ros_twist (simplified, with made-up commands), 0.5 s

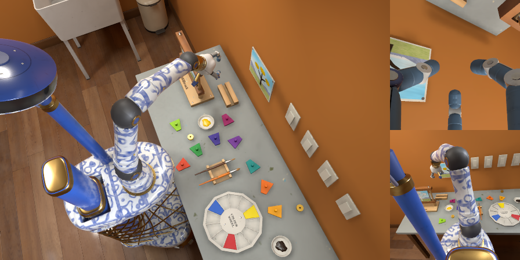R 562 282 1164, 54 31 -79, -10 95 30, 46, tips 0 -31 146, 27 15 147, -27 15 147. Base. Camera 257 -503 2285, 9 42 -90, 93 -36 -8

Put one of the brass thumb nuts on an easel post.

twist: {linear: {x: 0.000, y: 0.000, z: 0.000}, angular: {x: 0.00, y: 0.00, z: 0.00}}
gripper: {position: 0.046}
thumb: {thumb_x: 0.000, thumb_y: 0.000, thumb_z: 0.000}
index: {index_x: 0.000, index_y: 0.000, index_z: 0.000}
middle: {middle_x: 0.000, middle_y: 0.000, middle_z: 0.000}
cmd_vel: {linear: {x: 0.000, y: -0.267}, angular: {z: -0.004}}
